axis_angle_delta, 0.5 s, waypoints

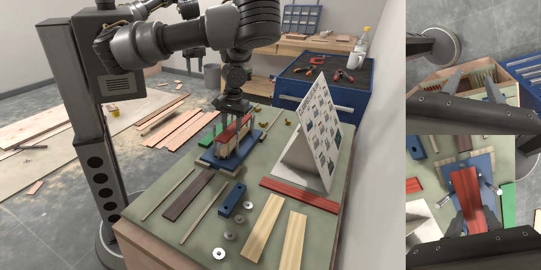R 418 -272 135, 0 -1 -100, -65 76 -1, 44. L 409 212 215, 0 0 -100, 98 20 0, 53. Base. Camera 104 -974 600, 23 81 -54, 96 -29 -2

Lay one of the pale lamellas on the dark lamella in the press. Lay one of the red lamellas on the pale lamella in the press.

right position: -0.1 0.0 -5.4; rotation: 0.71 -0.64 0.29 0.1; gripper: 3.4
left position: 0.0 0.0 0.0
base: 0.0 0.0 0.0
